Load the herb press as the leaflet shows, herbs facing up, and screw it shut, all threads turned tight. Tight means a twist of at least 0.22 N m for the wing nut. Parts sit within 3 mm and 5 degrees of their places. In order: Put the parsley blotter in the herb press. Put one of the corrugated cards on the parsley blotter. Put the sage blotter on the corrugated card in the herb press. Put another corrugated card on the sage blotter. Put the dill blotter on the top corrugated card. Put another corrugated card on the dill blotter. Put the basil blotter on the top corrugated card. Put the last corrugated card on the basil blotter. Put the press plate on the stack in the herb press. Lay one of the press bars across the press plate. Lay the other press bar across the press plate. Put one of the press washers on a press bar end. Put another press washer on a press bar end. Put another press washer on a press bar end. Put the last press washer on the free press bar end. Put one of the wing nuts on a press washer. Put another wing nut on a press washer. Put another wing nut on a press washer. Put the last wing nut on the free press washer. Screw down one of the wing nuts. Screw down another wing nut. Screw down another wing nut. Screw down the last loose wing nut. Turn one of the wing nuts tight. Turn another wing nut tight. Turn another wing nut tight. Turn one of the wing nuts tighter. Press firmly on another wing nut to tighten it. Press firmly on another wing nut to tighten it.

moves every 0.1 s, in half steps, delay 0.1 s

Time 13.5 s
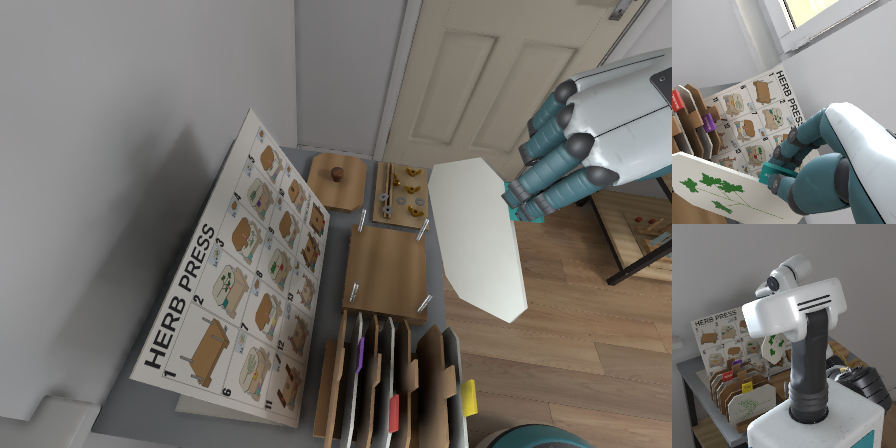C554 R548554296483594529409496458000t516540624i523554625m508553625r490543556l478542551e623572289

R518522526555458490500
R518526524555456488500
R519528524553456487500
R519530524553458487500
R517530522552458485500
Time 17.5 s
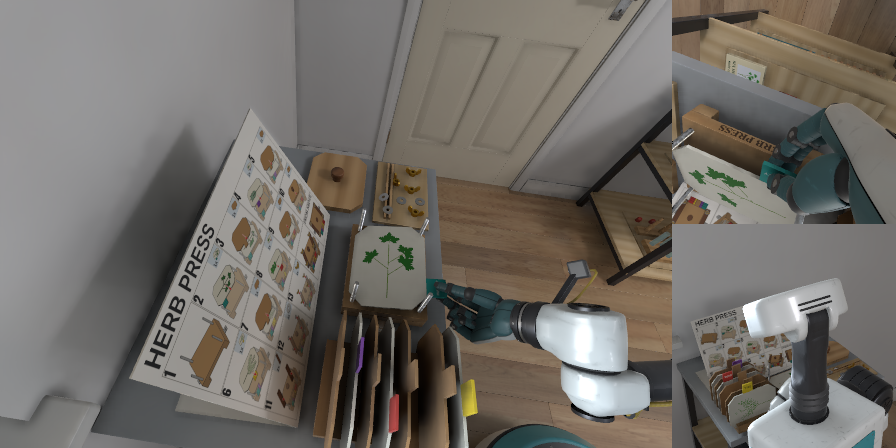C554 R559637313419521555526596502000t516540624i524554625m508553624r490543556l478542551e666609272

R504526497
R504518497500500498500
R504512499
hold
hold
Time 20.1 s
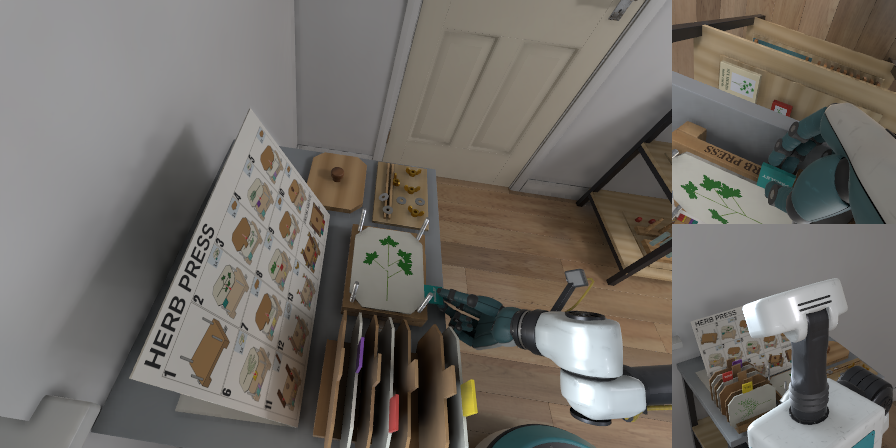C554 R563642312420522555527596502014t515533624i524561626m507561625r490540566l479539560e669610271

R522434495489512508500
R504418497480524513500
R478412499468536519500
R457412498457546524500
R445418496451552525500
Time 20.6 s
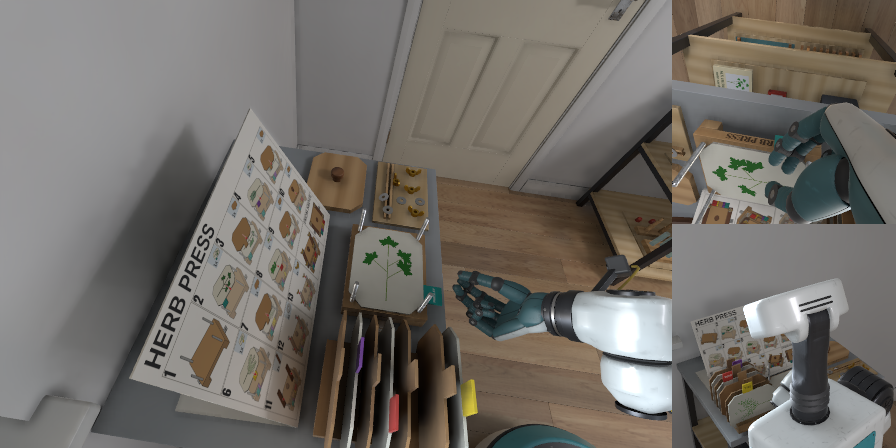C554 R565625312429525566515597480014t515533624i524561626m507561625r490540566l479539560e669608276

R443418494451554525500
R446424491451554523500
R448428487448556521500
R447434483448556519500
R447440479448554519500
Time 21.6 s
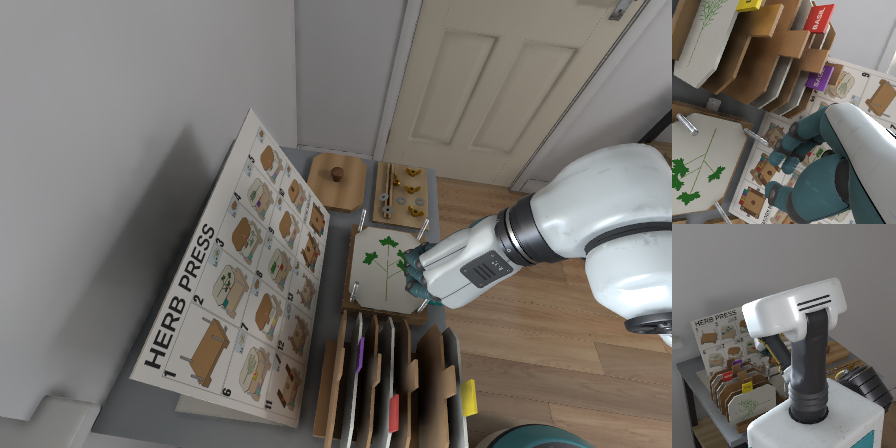C554 R538597304486576564436542435014t515533624i524561626m507561625r490540566l479539560e627586275

R450478461445554510500
R450486459445554508500
R449490457444554506500
R449494455444554504500
R451496454442552502500
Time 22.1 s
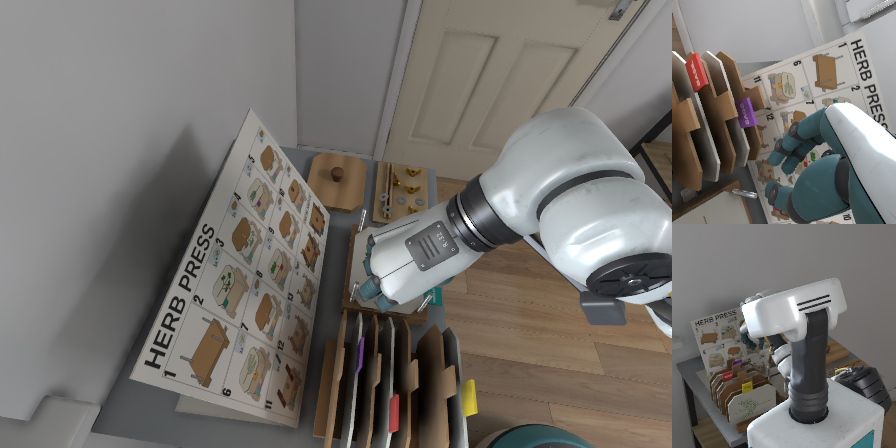C554 R525595292502597523409511461014t515533624i524561626m507561625r490540566l479539560e617574272

R453498454441550498500
R455498454441550496500
R458504458445546496500
R464514463451540497500
R476520471465530497500
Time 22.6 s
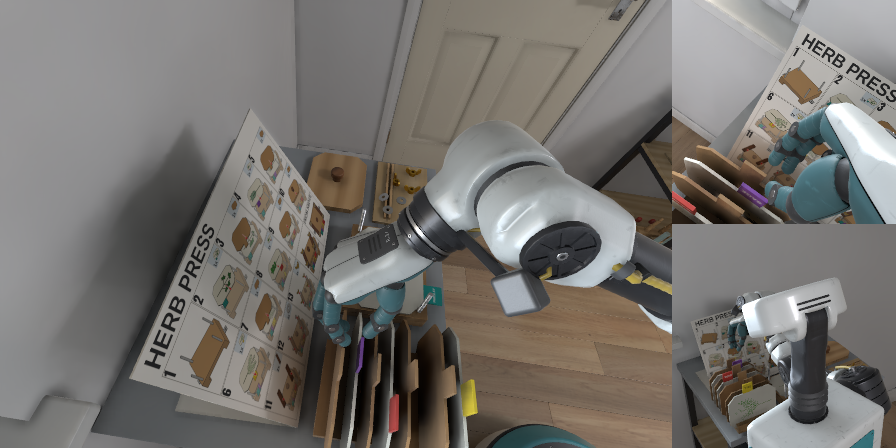C554 R513596279504596471400504499014t515533624i524561626m507561625r490540566l479539560e611564271

R489522481480518499500
R497514490490508499500
R501508496
hold
hold
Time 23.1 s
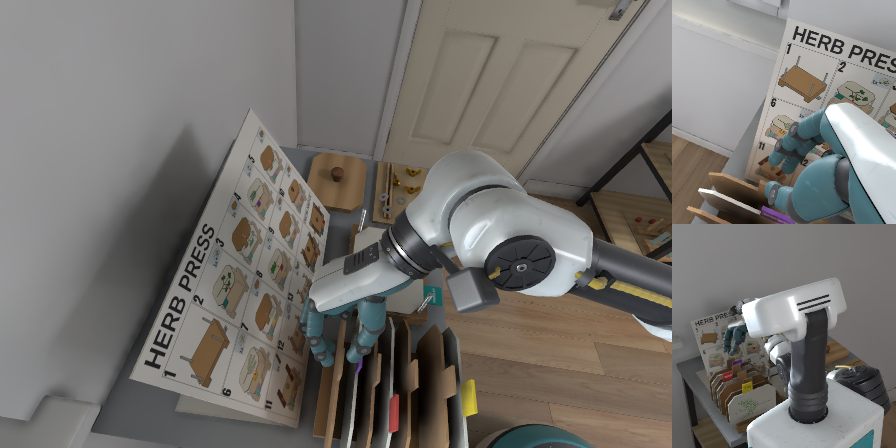C554 R510600276502590457401507510014t515533624i524561626m507561625r490540566l479539560e610562270

hold
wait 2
R504506499
R504518499
R504528497500502502500
R504532497
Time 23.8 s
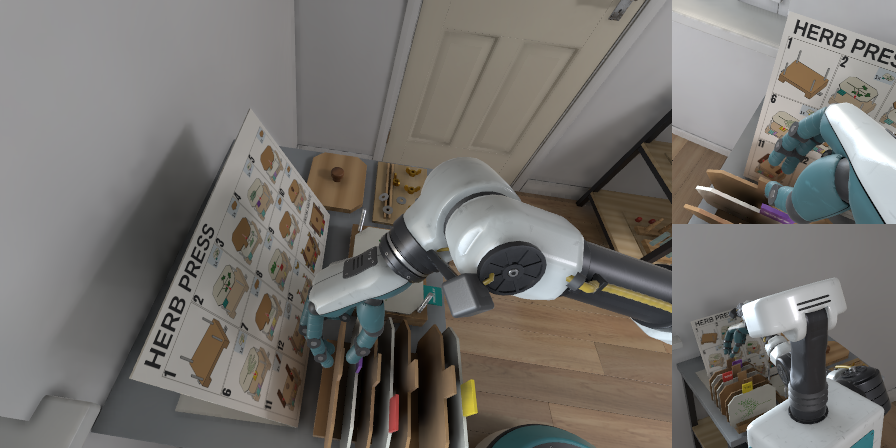C554 R510603276501590457401506510014t515533624i524561626m507561625r490540566l479539560e610562270

R504528497
R502518500
R502508498
R502504498
hold
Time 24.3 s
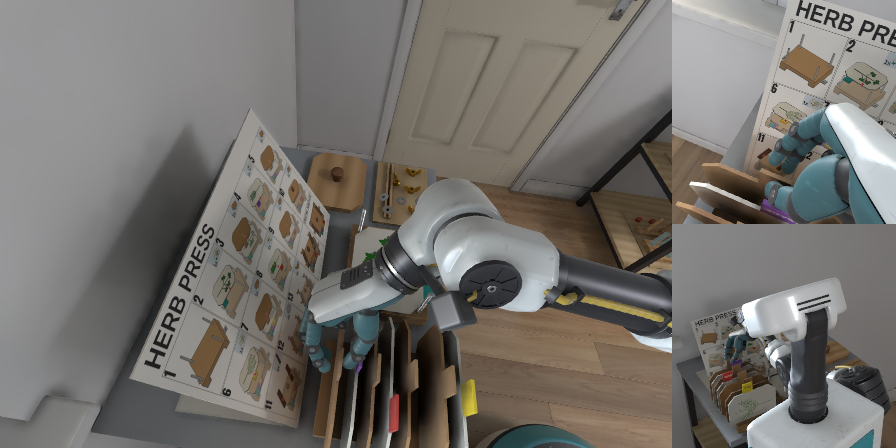C554 R509609276501590457401506511014t515533624i524561626m507561625r490540566l479539560e610563269

hold
R506496497
hold
hold
hold
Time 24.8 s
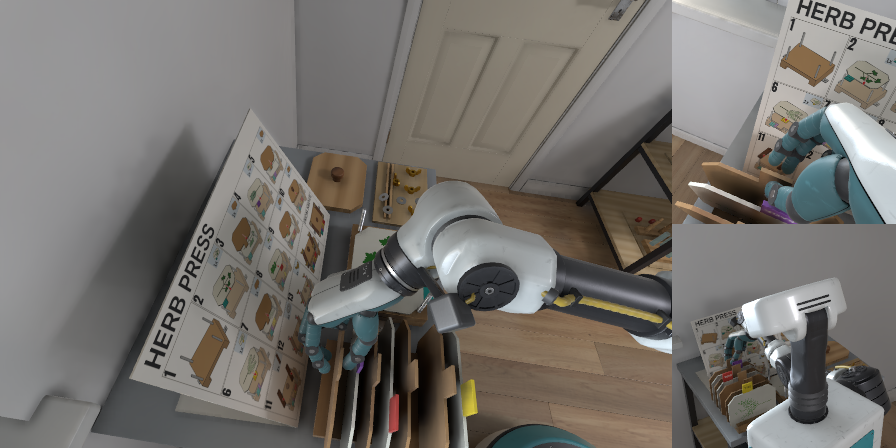C554 R509610276501590457401506511014t515533624i524561626m507561625r490540566l479539560e610563269

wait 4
R506494497t500504500i500494500m500495500
R506494497502500498500
Rt500504500i500494500m500495500
R506494497t500504500i500494500m500495500
Rt500504500m500495500
Rt500501500i499498499m500499500
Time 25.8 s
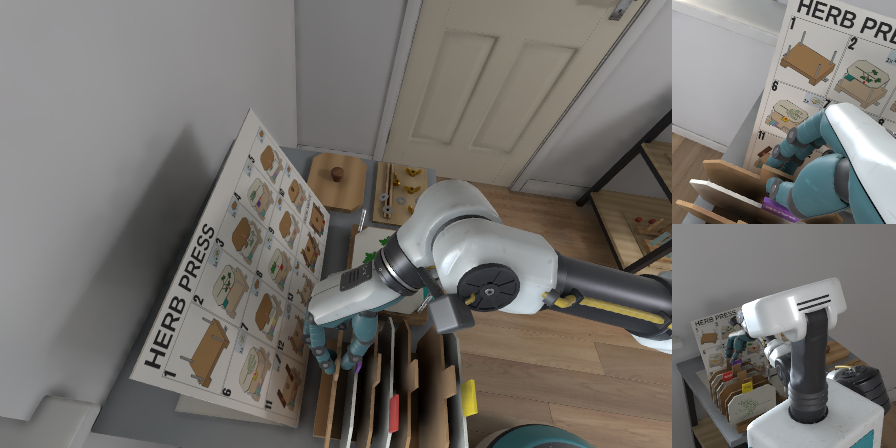C554 R510610276502591458401507511003t515537624i524554626m507555625r490540566l479539560e610562269

Rt501509497i498495498m499498498r500500499l500500499
Rt502517493i497492496m499494496r500500497l500500497
Rt502521491i497489495m499492495
Rt502519492r500500497l501500497
Rt502519492i498488495m499491496r500500497
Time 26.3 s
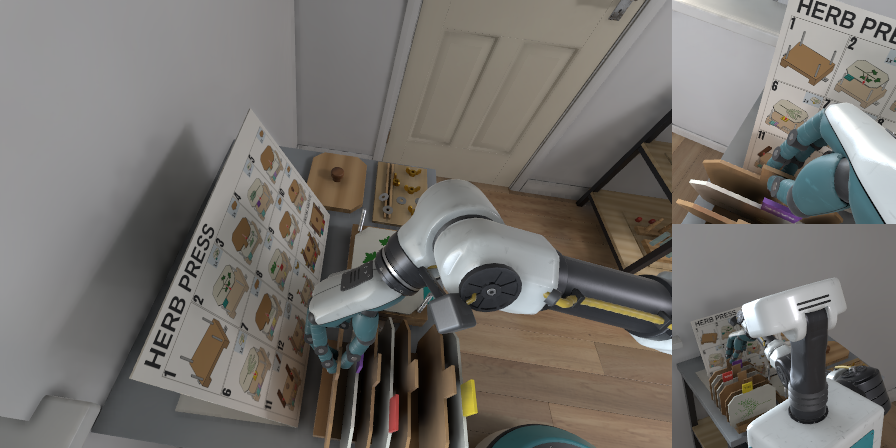C554 R510610276501591458401507511000t515539624i523553626m506553624r490540563l479539557e610563269

Rl501501498
Rr500500497l500500498
hold
Rt502520492i496489496r500501497l500500498
R504490497
R506478497
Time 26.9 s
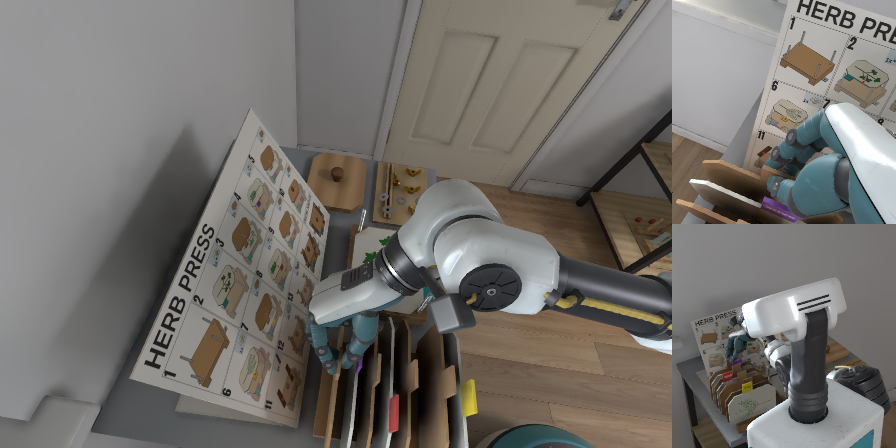C554 R510610276501591458401507511000t515539624i524552626m505552625r490540559l479540553e610563269

R506458499r499501499l500501499
R506436501
R505412507
R506396515500498498500r500501499l500501499
R508388527
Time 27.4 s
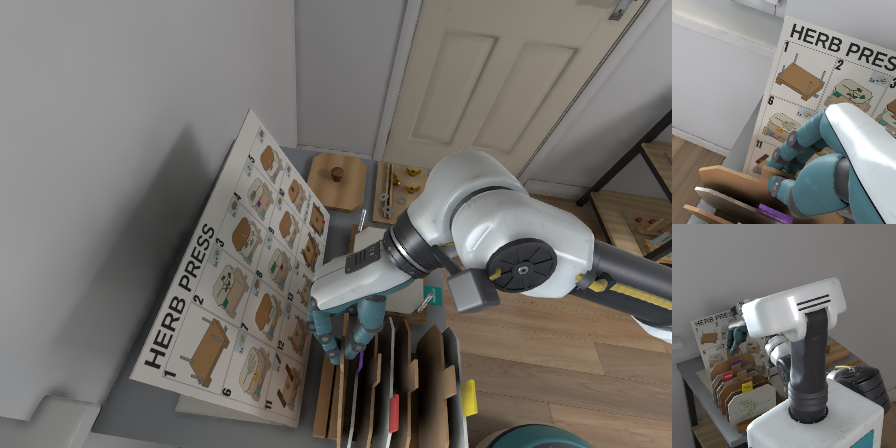C554 R510598277501591458401507511000t515539624i523552626m505553625r490541557l478541552e610562270

R507382537
R511388549
R514398559504496501500
R519414564512490502500
R525434559523480505500
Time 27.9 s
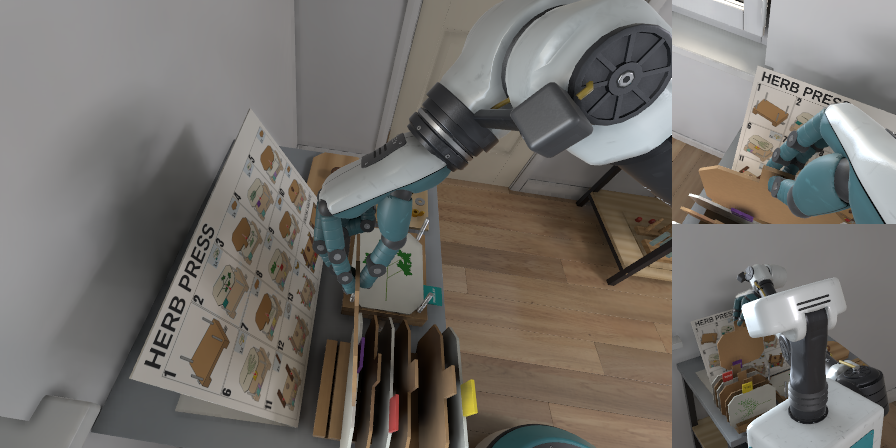C554 R512571288502591459401507510000t515539624i523552626m505553625r490542556l478542551e606545276

R530460554535472505500
R535486550545464506500
R539510549551458505500
R543528546553454503500
R543536544551454501500
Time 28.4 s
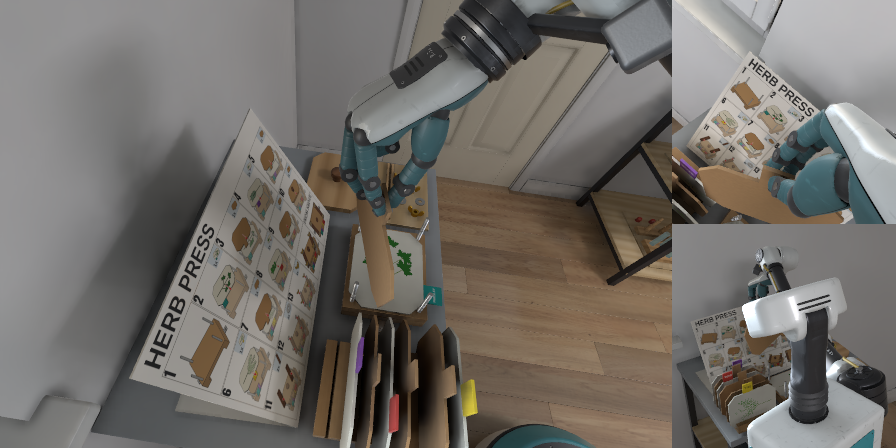C554 R519564304505599490401504485000t515539624i523552626m505553625r490542556l478542551e607540280

R542538542551454501500
R544538540550454499500
R546538538550452497500
R544536536548450495500
R543534534548452493500
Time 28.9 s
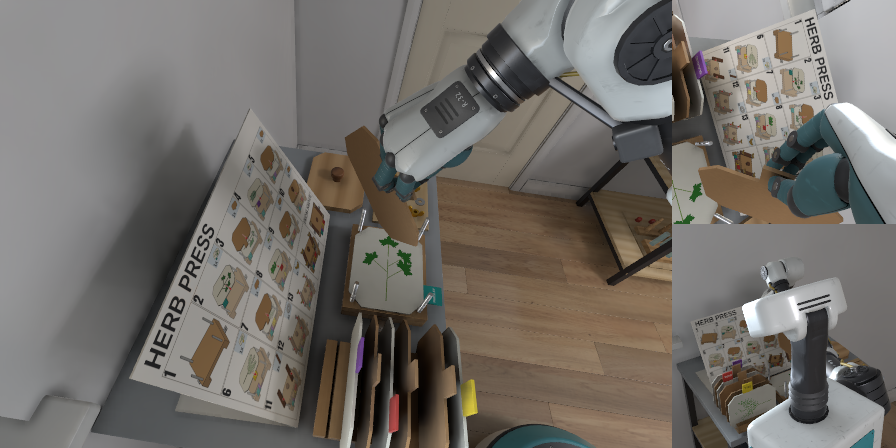C554 R529574317499593536415518451000t515539624i523552626m505553625r490542556l478542551e613557284

R545534530547452491500
R544532524545450490500
R544528522545450488500
R541524520545450488500
R542524514544450486500
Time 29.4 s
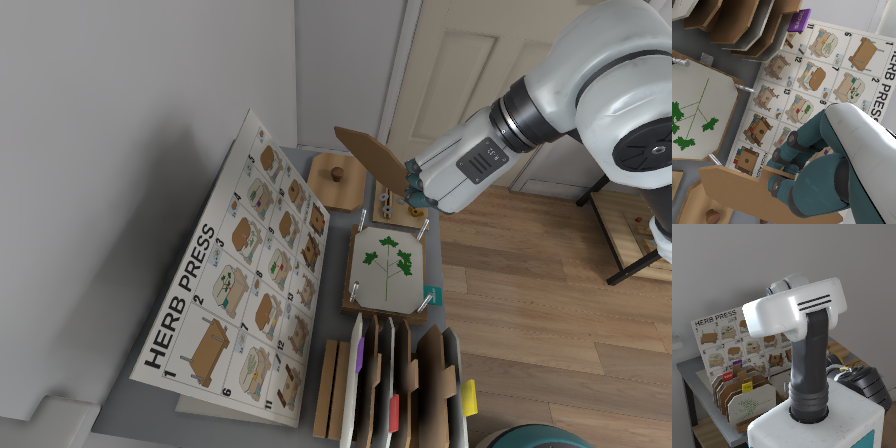C554 R538582326483573567444548433000t515539624i523552626m505553625r490542556l478542551e622572288

R542522510544450486500
R541518506542450484500
R541516502542450482500
R540516496542448482500
R540516494542448480500
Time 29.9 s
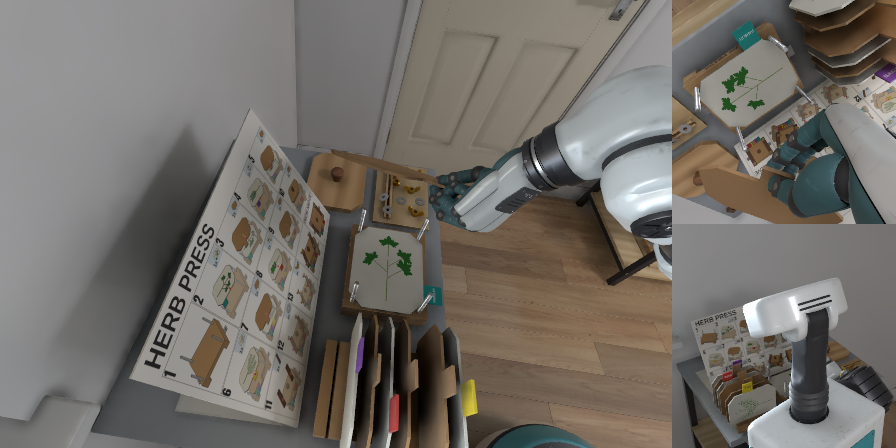C554 R548588330458548577482578441000t515539624i523552626m505553625r490542556l478542551e635583292

R541514490540450480500t501520492r500501499
R540512486539450478500
R540512482537450479500
R538512481535452479500
R532508481530460482500
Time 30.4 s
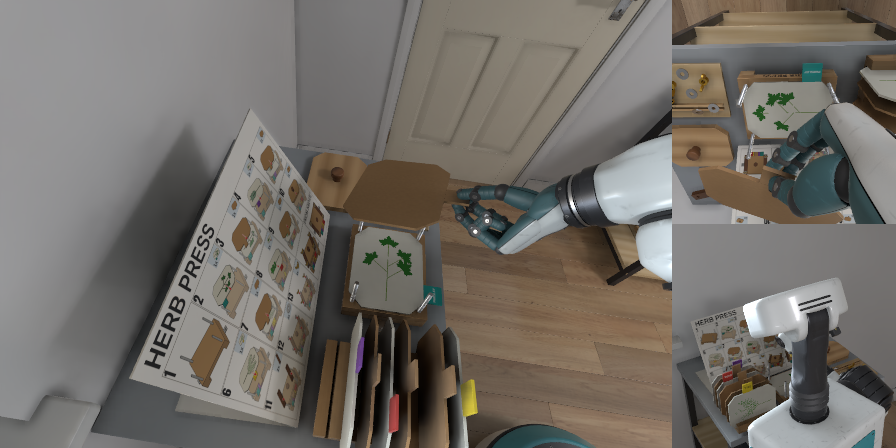C554 R557592327432533565518594472000t514539624i523552626m505553625r490543556l478542551e649591296

R522504485522472487500
R513500490513484492500
R507500493505492495500
hold
hold
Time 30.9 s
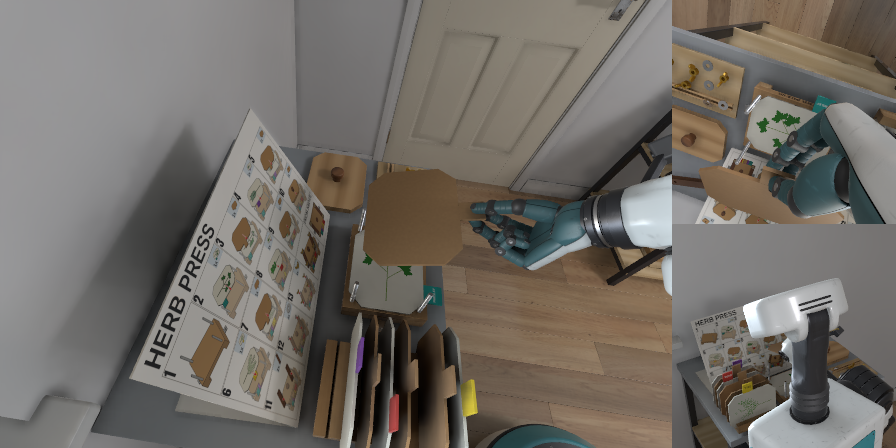C554 R561593323421530553532594494000t514539624i523552626m505553625r490543555l478542551e656594297

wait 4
R498496498
hold
Ri497488495
hold
hold
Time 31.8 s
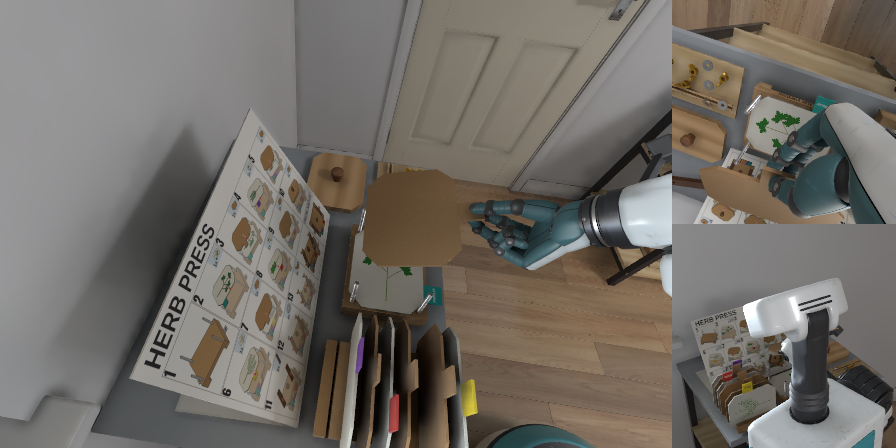C554 R561593323421531553533594494000t514539624i523552626m505553625r490543555l478542551e656594297

R502512498
R500530498498502502500
R500554498496502503500
R500568498496502503500
R502574498
R502570498498502502500
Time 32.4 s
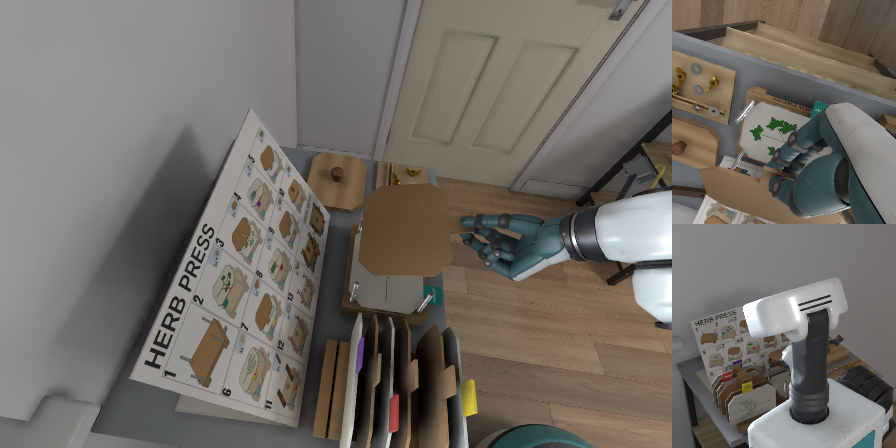C554 R561604324421531554531595492000t514539624i523552626m505553625r490543555l478542551e659597295

R502566498
R502564498500500502500
R502560498501500504500
R502560498501500504500
R504556497501500504500
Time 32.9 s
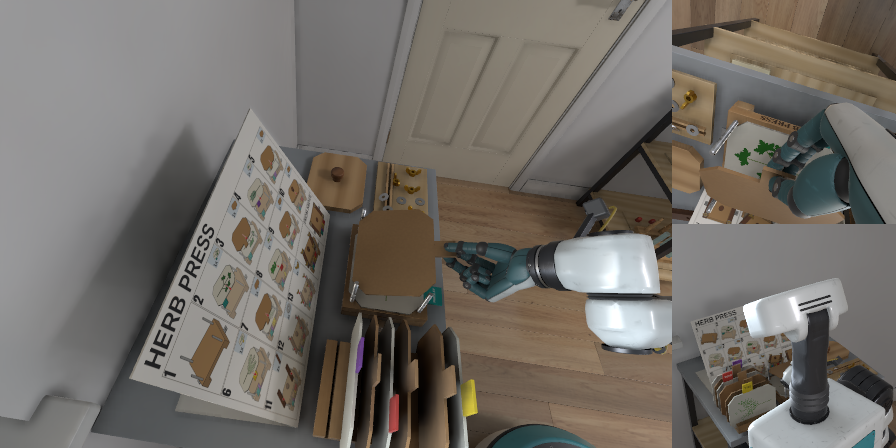C554 R561622324421530554529595491000t514539624i523552626m505553625r490543555l478542551e664602289

R504550497501500504500
R502542498501500504500
R502536498501500504500
R504530497
R504528497
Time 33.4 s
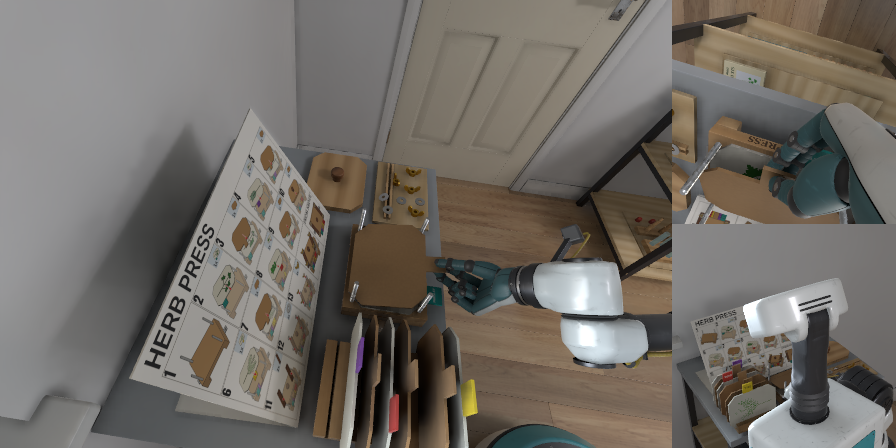C554 R561635324421527555526596491000t514539624i523552626m505553625r490543555l478542551e667604285

R504526497
R504524497
R504518497
R504512497
hold
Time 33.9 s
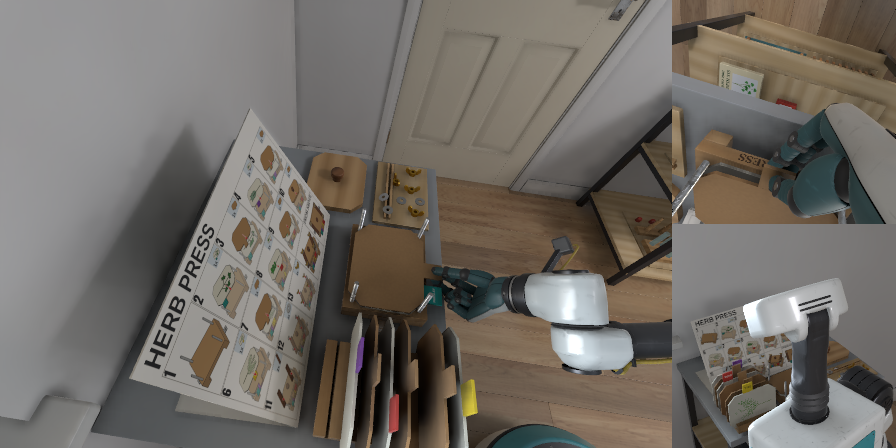C554 R561642323420526555526596491000t514539624i523553626m505553625r490543555l478542551e668606283

hold
hold
Rt500510497i499493497m500496498
Rt500499500i500499500m500499500
Rt500498500i500502500m500502500
Rt500496500i500504500m500504500
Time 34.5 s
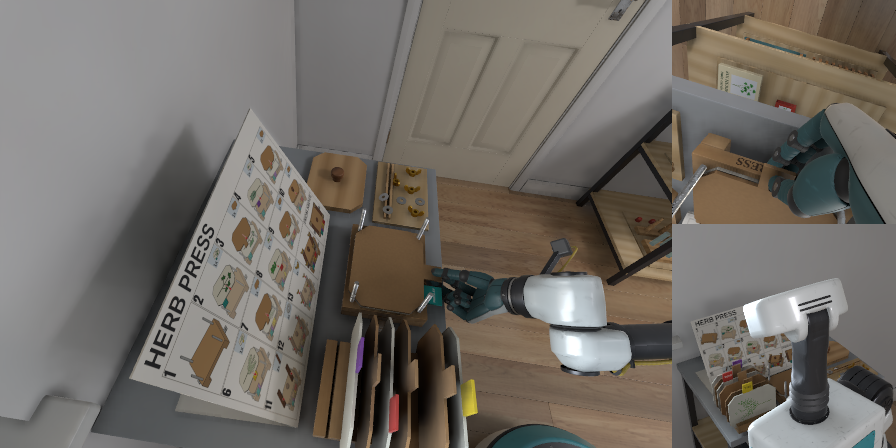C554 R562642323420526554526596491000t514538624i523554626m505553625r490543555l478542551e668606283

Rt500494500i500512501m500507500r500499502l500499501
Rt500494500i500508499m501506500r500498506l500499503
Rt501498500i500503499r500499504
Rr500497504l501499505
Ri501498500r500499505
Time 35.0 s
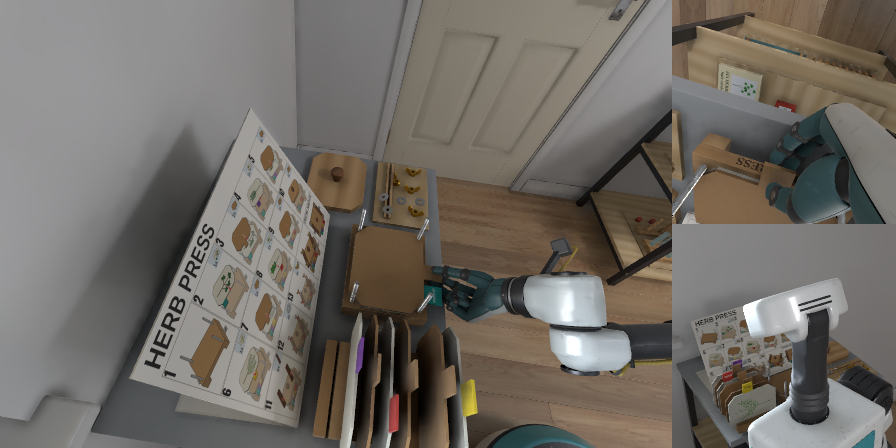C554 R562642323420526554526596491015t514532624i523563626m506561625r490541560l478541554e668606283

Rl500500503
Rr500501503l500500502
Rr500500502
hold
Rl500499501
R506498499
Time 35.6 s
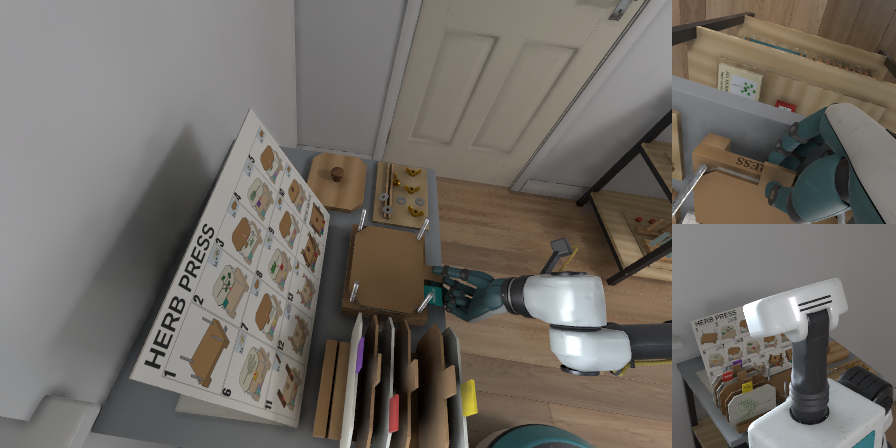C554 R562642323420526554526596491013t515532624i524561626m506561625r490540566l478540559e668606283

R510496499l501500501
R520494495
R527486494500500502500
R535470493498502502500
R532446496496506503500
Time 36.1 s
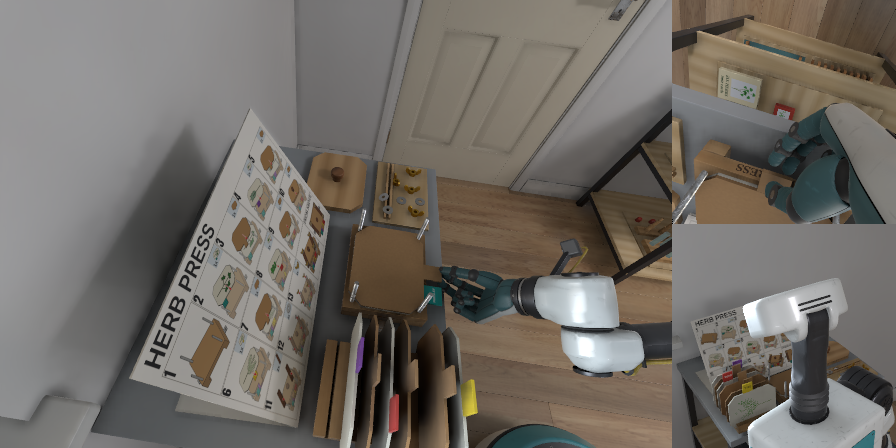C554 R566641323420526555525596491013t515532624i524561626m506561625r490540566l479539560e672606284

R518426495487516508500
R500418498476530514500
R479426497466542519500
R463442497458550520500
R457462494455556523500
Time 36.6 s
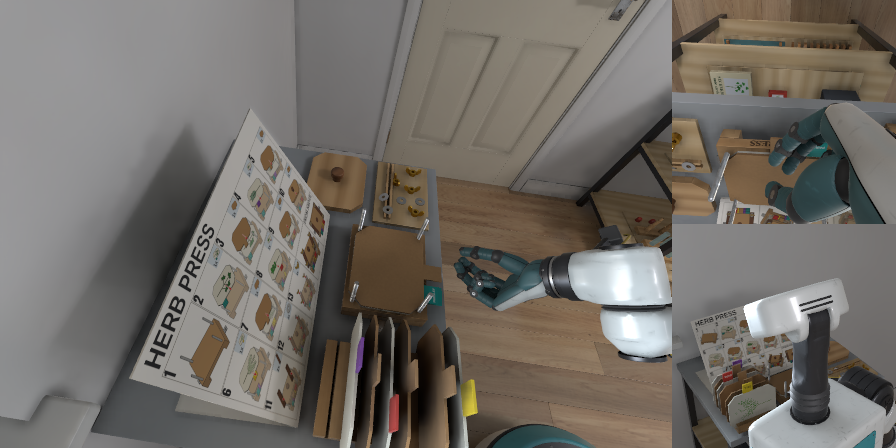C554 R568624323432530567510594468013t515532624i524561626m506561625r490540566l479539560e673602292

R456476492452556521500
R456486486452556521500
R455486480452556519500
R456490476452556517500
R454488474452556517500
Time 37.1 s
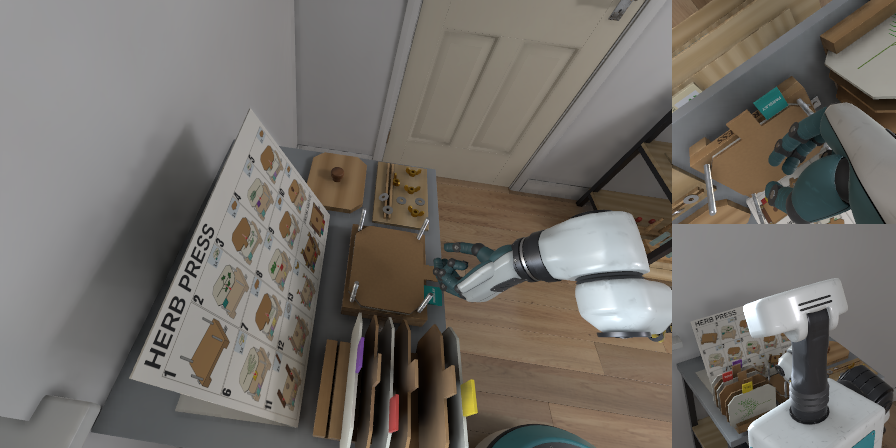C554 R557620320462551577470572437013t515532624i524561626m506561625r490540566l479539560e655599289

R453488468450556517500
R453486464450554515500
R450484461449554513500
R450480459447554512500
R449474455447554510500
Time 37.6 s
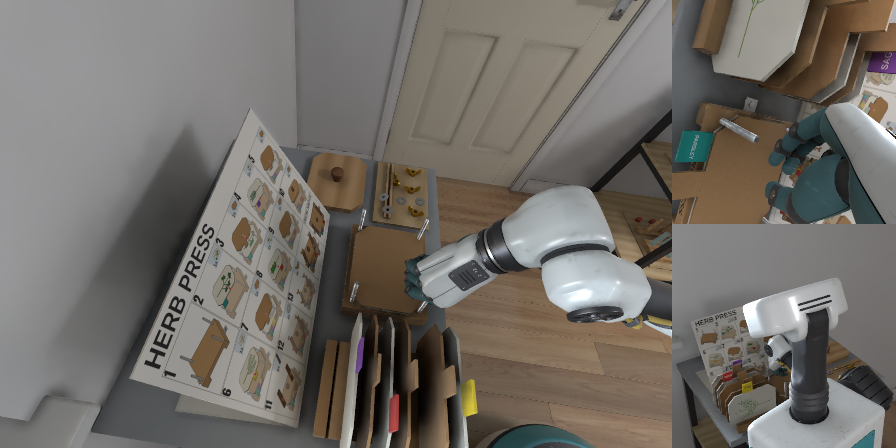C554 R545619311488580559431537437013t515533624i524561626m506561625r490540566l479539560e640593284

R449470453447552508500
R448464449444552506500
R448460449444552504500
R448454447444552502500
R448450445443550500500
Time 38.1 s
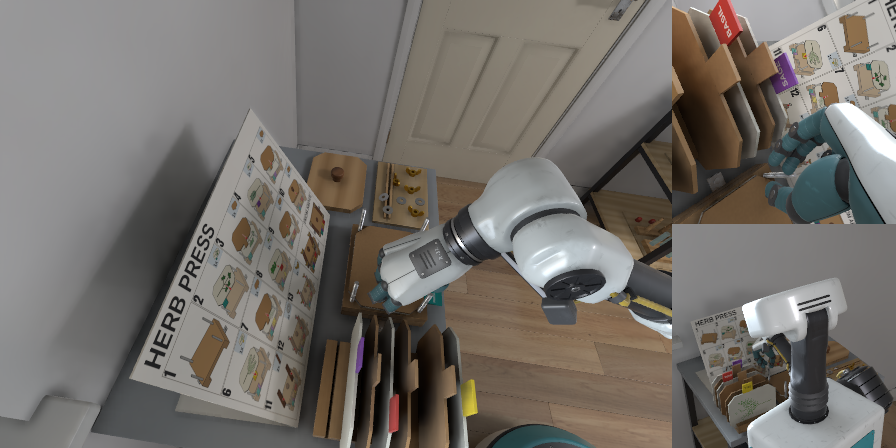C554 R532612298503599517406508466013t515532624i524561626m506561625r490540566l479539560e627584279

R447442443443548498500
R450438444443548496500
R457450450449542495500
R466468458457534494500
R480488473471522496500
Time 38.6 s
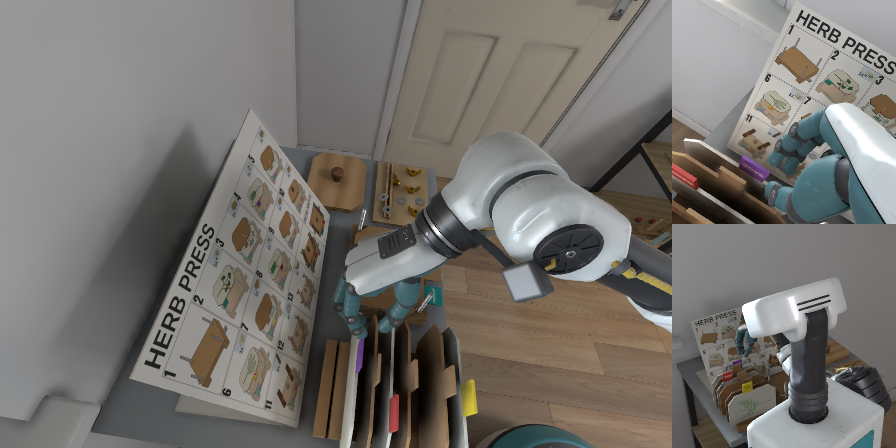C554 R519600283503595468400504503013t515533624i524561626m506561625r490540566l479539560e617572275

R492502485486512500500
R499506492494504501500
R501502496498502500500
hold
hold
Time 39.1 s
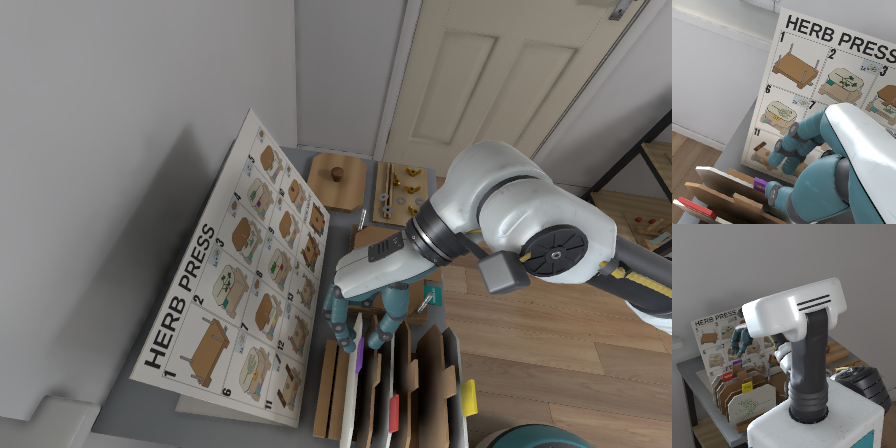C554 R516600280501590457401506511013t515532624i524561626m506561625r490540566l479539560e615571274

hold
hold
hold
R506496499
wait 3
R502506498
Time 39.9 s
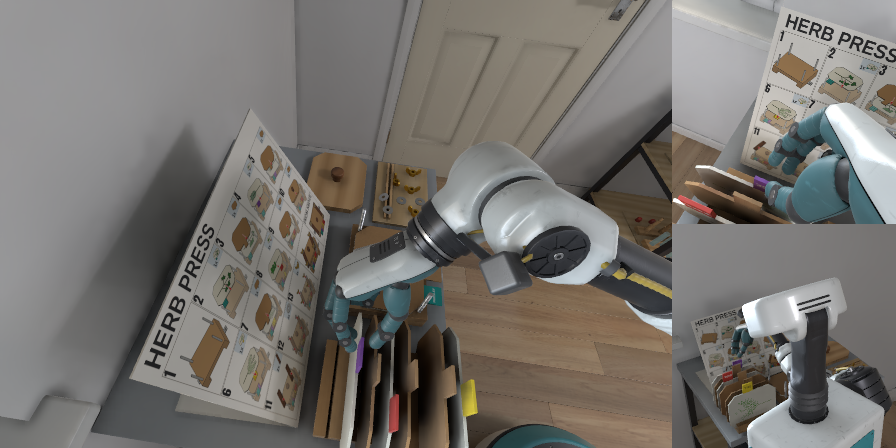C554 R517600280501591458401506511013t515532624i524561626m506561625r490540566l479539560e616571274

R502518498
R502530498
R500532498
R499528496
R499518496
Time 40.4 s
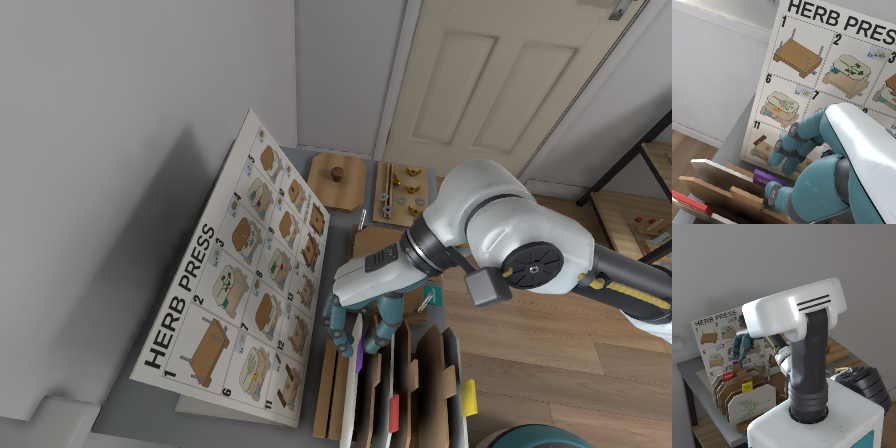C554 R516607280501591458401506511013t515532624i524561626m506561625r490540566l479539560e616572274

R500510498
R502504498
R502500498
hold
hold
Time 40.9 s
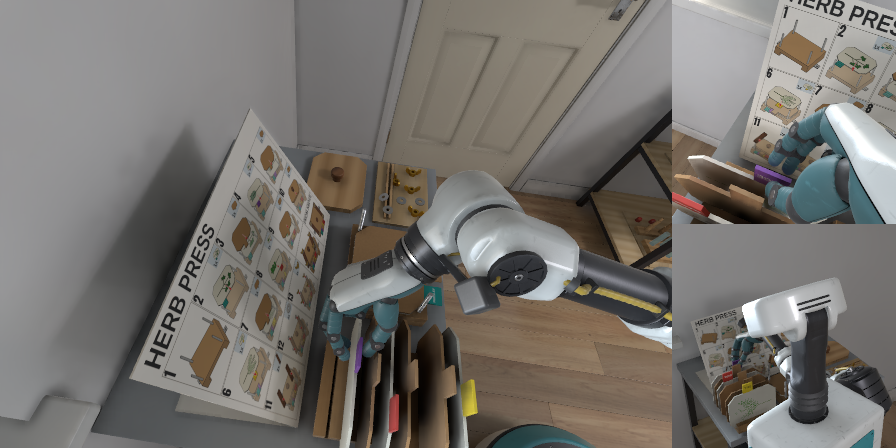C554 R516610280501591458401506511013t515532624i524561626m506561625r490540566l479539560e616572273

hold
R504494497t500504501i500494500m500495500
R504494497500500498500
R506494497t500504500i500493499m500495500
Rt500506500i500494500m500495500
Rt500501500m500495500
R504496497t500505498i499497498m500498499
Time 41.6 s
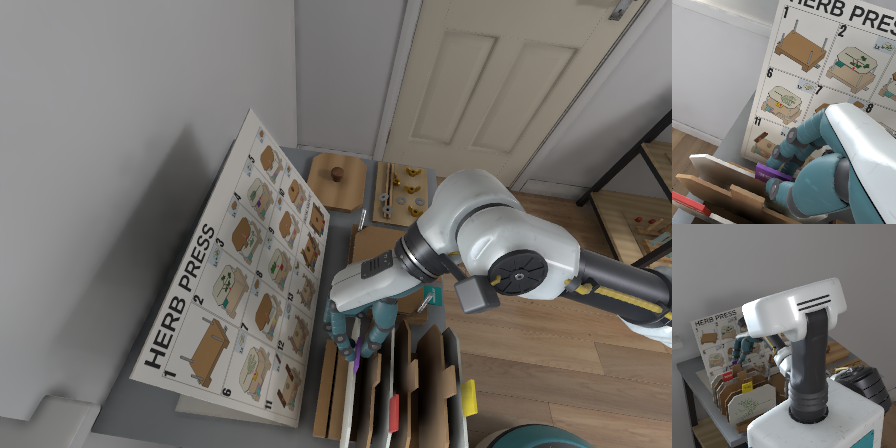C554 R516610280502590457401507511003t515537625i524554626m506555625r490540566l479539560e615571273

Rt501515494i497493496m500495496r500501498l500500498
Rt503525489i497490494m499492494r500500497
Rt503526488i497487494m499490494r500500497l500500497
Rr500500497
Rt503524489r500500497l501500498
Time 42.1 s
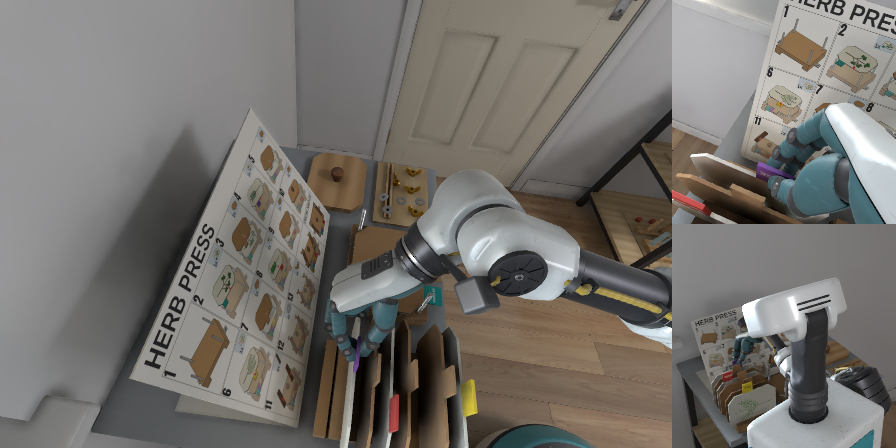C554 R516610279502590457401507511000t515539624i524553625m505553624r490540564l479540557e615572273

Rr500500497l501501498
Rr500500497l500501498
hold
Rr500501497l500500498
R504484497
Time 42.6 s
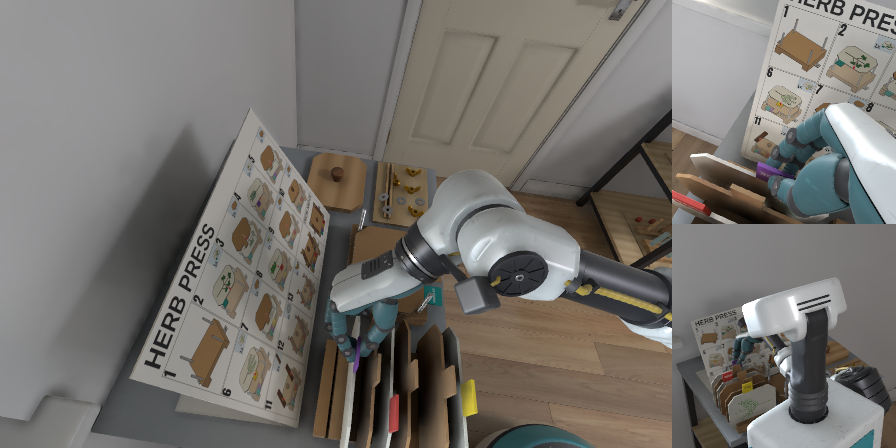C554 R516610279502590457401507511000t515539624i525553625m505553624r490540559l479541554e616572273

R504470497i495486494l500501498
R502446500
R502424500m500490495r499501499l500501499
R504402497
R504390497500500498500
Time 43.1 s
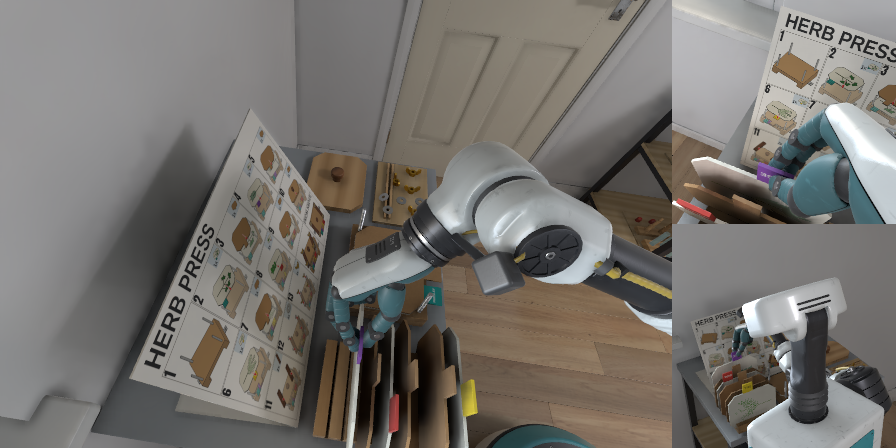C554 R516598280502590457401507511000t514540624i522553625m506553624r490541557l478542552e615570274

R504380497r500502499l500500499
R504376499
R507380503504496501500
R511386509512490502500
R519404520525478505500
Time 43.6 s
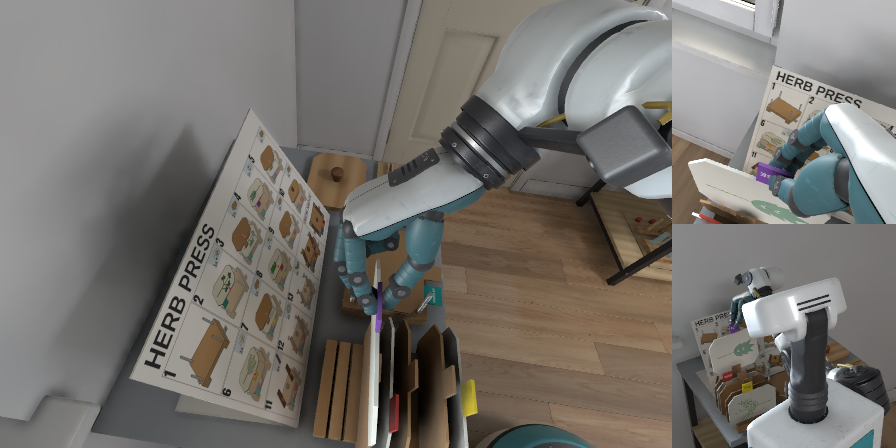C554 R516569280502591459401507509000t514540623i522553625m506553624r490543556l478542551e609558274

R526420529535468505500
R534446538543462506500
R538468539548458507500
R540492541549456505500
R540508541551456503500
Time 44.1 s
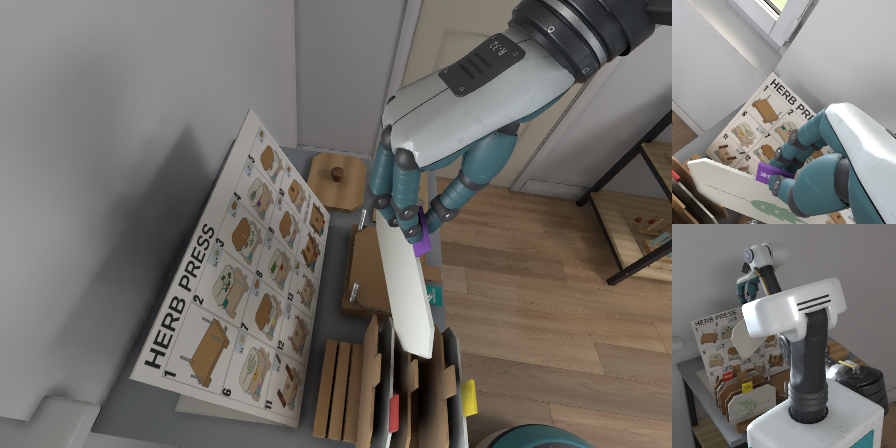C554 R523555290504600494402503481000t514540623i522553625m506553624r490543556l478542551e607548275

R540518541549454501500
R540524539549454501500
R540528539548452499500
R540532537548452497500
R539532535548452495500
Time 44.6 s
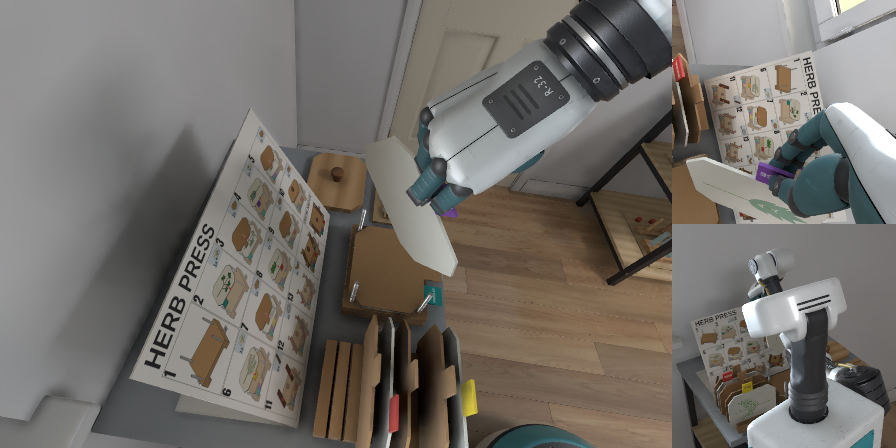C554 R533561303497593537417518447000t514540623i522553625m506553624r490543556l478542551e610558278

R539534533548454493500
R539534531545452492500
R537536531545452490500
R536536527545452490500
R538536525545452488500
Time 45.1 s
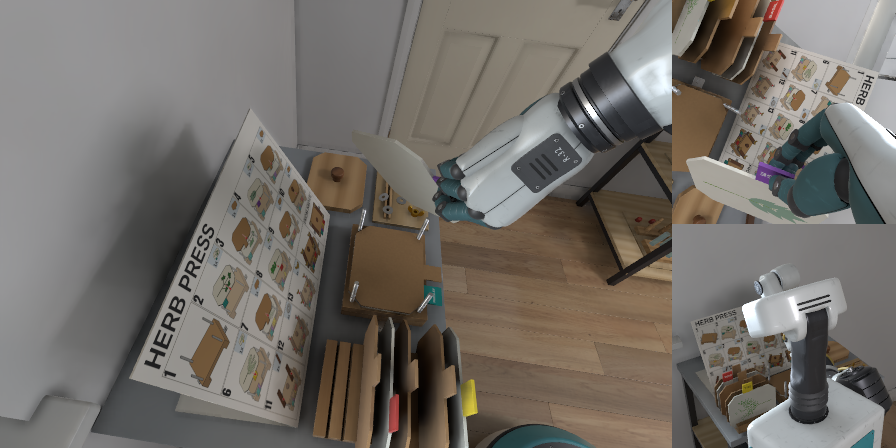C554 R541570313480572566446548431000t514540623i522553625m506553624r490543556l478542551e618570281

R537534521544450486500t503523490
R537536519544450486500
R534536515542452484500
R534534513542452482500
R534534509542450482500
